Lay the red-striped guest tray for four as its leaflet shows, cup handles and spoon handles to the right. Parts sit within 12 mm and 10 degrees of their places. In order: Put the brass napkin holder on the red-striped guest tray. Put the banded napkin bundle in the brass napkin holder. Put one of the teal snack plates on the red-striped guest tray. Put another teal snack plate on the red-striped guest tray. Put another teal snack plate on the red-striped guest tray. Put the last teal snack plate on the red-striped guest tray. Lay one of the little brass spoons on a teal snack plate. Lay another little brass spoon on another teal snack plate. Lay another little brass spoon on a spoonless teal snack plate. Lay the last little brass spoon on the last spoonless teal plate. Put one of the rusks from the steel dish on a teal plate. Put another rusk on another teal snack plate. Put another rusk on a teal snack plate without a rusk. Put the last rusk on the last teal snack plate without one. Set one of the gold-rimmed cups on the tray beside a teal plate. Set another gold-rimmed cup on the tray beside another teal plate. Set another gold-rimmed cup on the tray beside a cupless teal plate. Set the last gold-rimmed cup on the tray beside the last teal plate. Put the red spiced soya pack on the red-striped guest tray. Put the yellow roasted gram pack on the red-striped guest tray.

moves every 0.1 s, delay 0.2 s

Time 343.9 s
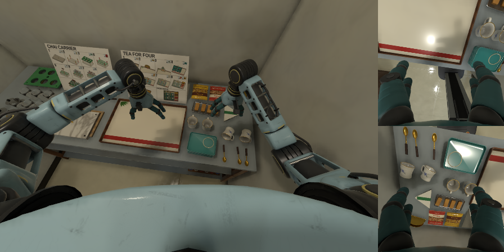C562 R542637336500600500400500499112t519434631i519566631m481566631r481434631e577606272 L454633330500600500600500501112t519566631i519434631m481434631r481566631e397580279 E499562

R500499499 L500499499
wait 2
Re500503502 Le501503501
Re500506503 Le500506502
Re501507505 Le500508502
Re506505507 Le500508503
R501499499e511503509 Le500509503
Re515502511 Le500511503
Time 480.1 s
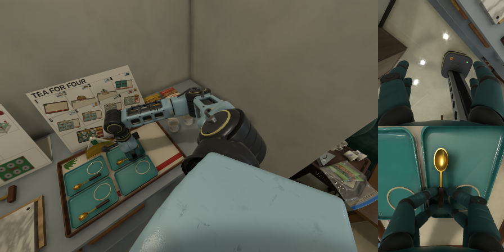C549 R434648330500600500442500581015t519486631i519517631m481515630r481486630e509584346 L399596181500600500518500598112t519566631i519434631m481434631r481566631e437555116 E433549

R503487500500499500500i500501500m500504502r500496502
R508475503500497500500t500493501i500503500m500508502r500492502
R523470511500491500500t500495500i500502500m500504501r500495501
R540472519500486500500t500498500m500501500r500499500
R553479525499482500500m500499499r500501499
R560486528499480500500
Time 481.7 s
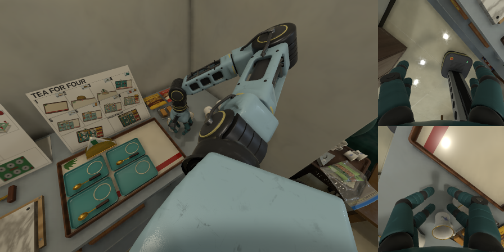C549 R492633357499600500404499527022t519481632i519519631m481519631r481481631e553539341 L399596181500600500518500598112t519566631i519434631m481434631r481566631e437556116 E433549

R562500528500480499500
R562500528500480499500
R562501528500480499500
R562502528500480500500
R562503528500480500500
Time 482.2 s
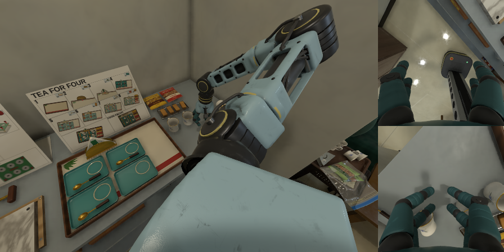C549 R519634370500600500400500497022t519481632i519519631m481519631r481481631e561530331 L399596181500600500518500598112t519566631i519434631m481434631r481566631e437556116 E433549

R562504528501480499500
R561506528501480499500
R560508528501480499500
R559510527501480499500
R555513526501481499500
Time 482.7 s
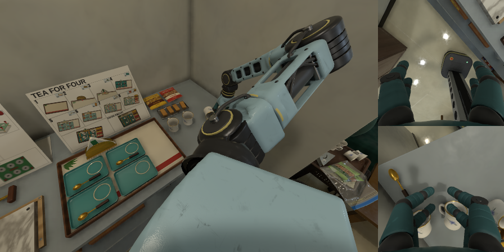C549 R546636383499600499405499467022t519481632i519519631m481519631r481481631e567533327 L399596181500600500518500598112t519566631i519434631m481434631r481566631e437556116 E433549

R545516521501483499500
R532518515501487499500
R517513508501492499500
hold
hold
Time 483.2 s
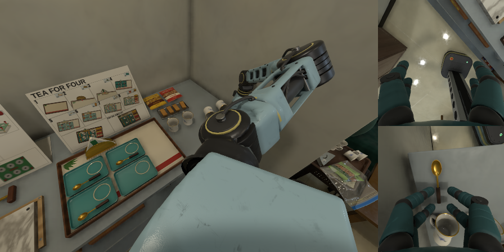C549 R567642393499600500417499445022t519481632i519519631m481519631r481481631e568544329 L399596181500600500518500598112t519566631i519434631m481434631r481566631e436556116 E433549

R500499500
R500499500500500499500
hold
R499501500
R496506504
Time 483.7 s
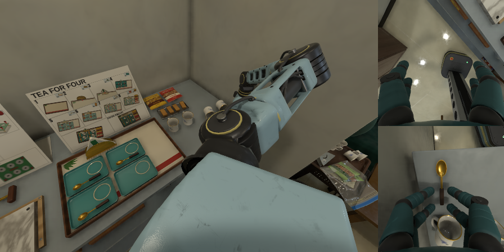C549 R568643394500600500418500443022t519481632i519519631m481519631r481481631e568546330 L399596181500600500518500598112t519566631i519434631m481434631r481566631e437556116 E433549

R493512508500499500500
R493518508
R496519505
R498513502
hold
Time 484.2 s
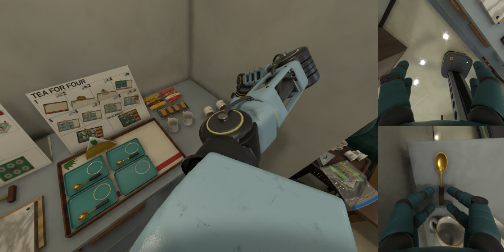C549 R566648396500600500418500443022t519481632i519519631m481519631r481481631e565549333 L399596181500600500518500598112t519566631i519434631m481434631r481566631e437556116 E433549

hold
Rt500506500i500494500m500495500r500505500
hold
Rt500506499r500505500
Rt500506499i500494499m500495500r500505500
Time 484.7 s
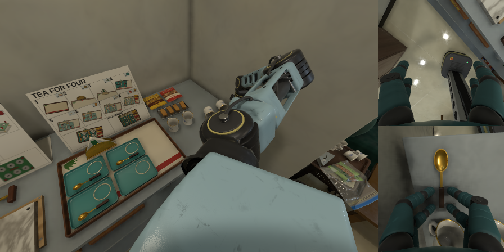C549 R565650397501600500418500443018t518483632i519518631m481517631r481483631e564551335 L399596181500600500518500598112t519566631i519434631m481434631r481566631e437556116 E433549

Rt500506500i500494500m500495500r500505500
Rr500505500
Rt500499500i500500499m500495500r500505500
Rt500503498i500496498m500496498r500503498
Rt500505498i500492497m500493497r500506497
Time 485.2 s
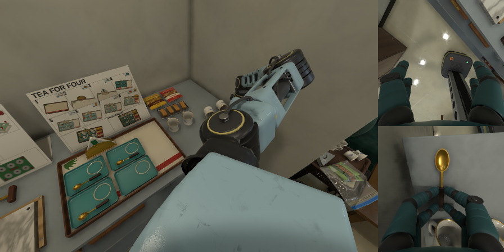C549 R565650397500600500418500443007t518490632i519513632m481512631r481488632e564551335 L399596181500600500518500598112t519566631i519434631m481434631r481566631e437556116 E433549

Rt500506498
hold
hold
R498491498500501500500
R494482495500503500500
R482477486500508500500
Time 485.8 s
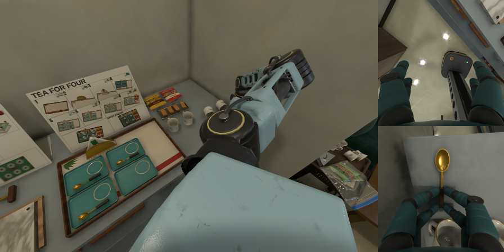C549 R565650397500600500418500443006t518490631i519512631m481511631r481489631e564551335 L399596181500600500518500598112t519566631i519434631m481434631r481566631e437556116 E433549

R468479476500513500500
R456484467500517500500
R450489463500519501500
R448493460499520501500
R448495459499520501500
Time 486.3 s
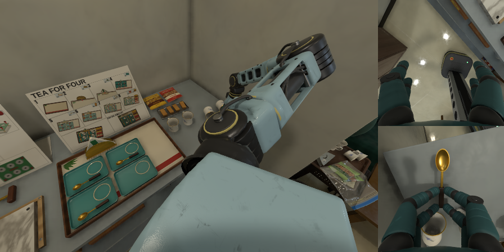C549 R553642388501600500410501457006t518490631i519512631m481511631r481489631e567541330 L399596181500600500518500598112t519566631i519434631m481434631r481566631e436556116 E433549

R448496458499520501500
R448497457499520501500
R448497457499520501500
R449498457499520501500
R449498457500520501500
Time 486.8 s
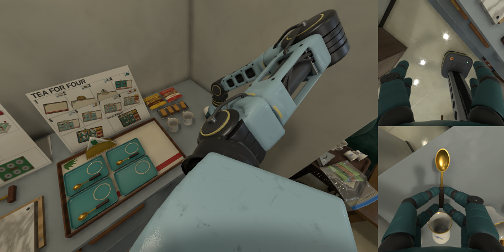C549 R530640370501600500401501486006t518490631i519512631m481511631r481489631e564531328 L399596181500600500518500598112t519566631i519434631m481434631r481566631e437556116 E433549

R449499457500520501500
R449499456499520501500e490510514
R449499456499520501500e490517517
R450499457499521501500e488523520
R451500457500521501500e484529523
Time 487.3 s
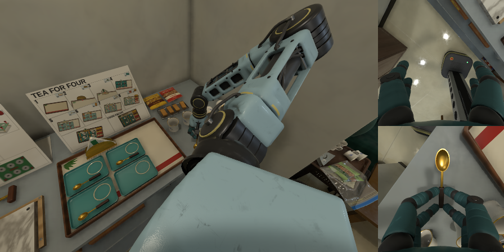C549 R508639351501600500401501517006t518490631i519512631m481511631r481489631e559530333 L399596181500600500518500598112t519566631i519434631m481434631r481566631e437556116 E433549

R451500457500520501500
R451500457500520501500
R450501456500520501500
R450501456500520501500
R450502457500520501500
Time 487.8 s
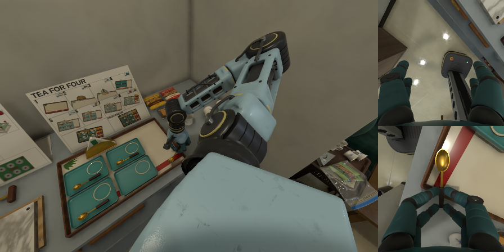C549 R485639332500600500411500547006t518490631i519512631m481511631r481489631e551543343 L399596181500600500518500598112t519566631i519434631m481434631r481566631e437556116 E433549

R451502457500520501500
R452503458500520501500
R455504459500519501500
R462506466500516501500e451540494
R471507474500513501500
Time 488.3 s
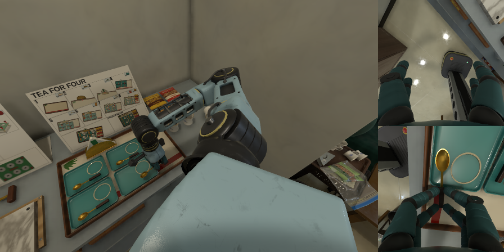C549 R463641313500600500430500571006t518490631i519512631m481511631r481489631e531569350 L399596181500600500518500598112t519566631i519434631m481434631r481566631e437556116 E433549

R483505485
hold
hold
hold
hold
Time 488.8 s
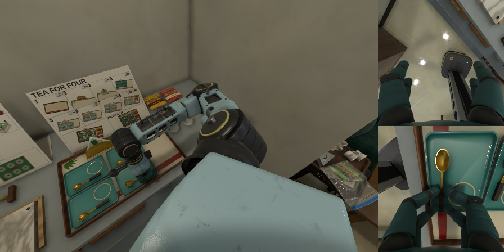C549 R453643304500600500441500581006t518490631i519512631m481511631r481489631e516581348 L399596181500600500518500598112t519566631i519434631m481434631r481566631e437556116 E433549

R501506500
R501512499499500500500
R501514499
R501512500
hold
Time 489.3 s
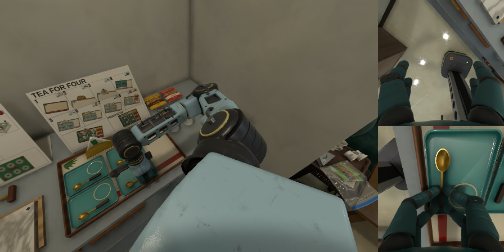C549 R453645304500600500441500581006t518490631i519512631m481511631r481489631e516582348 L399596181500600500518500598112t519566631i519434631m481434631r481566631e437556116 E433549

R501503500t500503499i500494498m500495498r500504499
Rt500501499i500498499m500498499r500501499
Rt500499500i500501500m500501500r500499500
Rt500497500i500504500m500503500r500497500
Rt500496500i500504500m500504500r500496500
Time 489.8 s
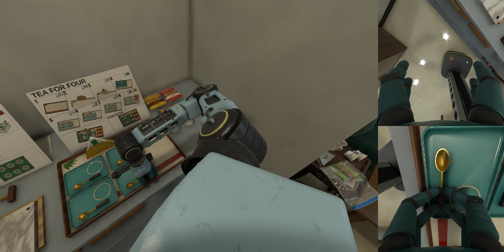C549 R453648304500600499441500581007t518490631i519512631m481511631r481488631e516583348 L399596181500600500518500598112t519566631i519434631m481434631r481566631e437556116 E433549

Rt500497500i500504500
Rm500503500
Ri500503500m500503500r500496500
Ri500503501r500496501
Rt500498500m500503501r500495501
hold
Rt500497501m500503501r500494502
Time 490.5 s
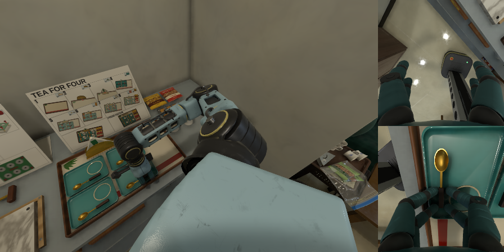C549 R453648304500600499441500581014t518487631i519517631m481515630r481486630e516583347 L399596181500600500518500598112t519566631i519434631m481434631r481566631e437556116 E433549

hold
Rr500494502
R501499500r500494502
R502489500m500504502r500493502
R503479503t500491501i500506500m500511502r500487502
R510474516t500480499i500517499m500520500r500473499
R517476531t500474499i500525499m500525499r500474499
R524480543i500520499m500519499r500483499
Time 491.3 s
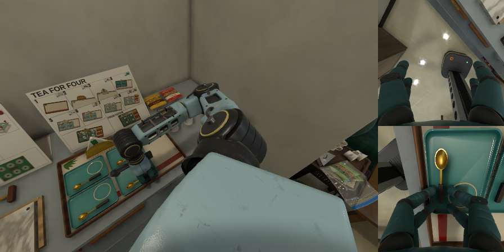C549 R454643305500600499441500581024t518480632i519521632m481521632r481477632e517581348 L399596181500600500518500598112t519566631i519434631m481434631r481566631e437556116 E433549

R527483548
R527484548i500505500
R525485545
R521487538
R517490529
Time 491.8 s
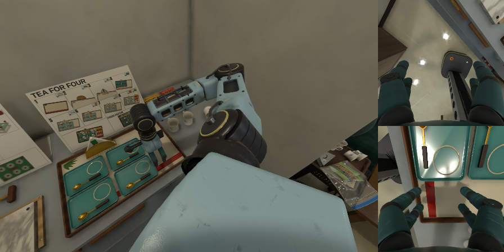C549 R464635324499600499441500581069t518457631i519543631m481542631r481457631e533565351 L399596181500600500518500598112t519566631i519434631m481434631r481566631e437556116 E433549

R510493517
R505497507
hold
hold
hold
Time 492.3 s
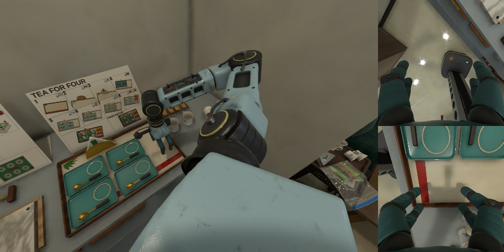C549 R469631334500600499441500581070t518457631i519543631m481543631r481457631e541555349 L399596181500600500518500598112t519566631i519434631m481434631r481566631e437556116 E433549

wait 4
B499499504
B497496516
B494492533
B491487548
B488484559
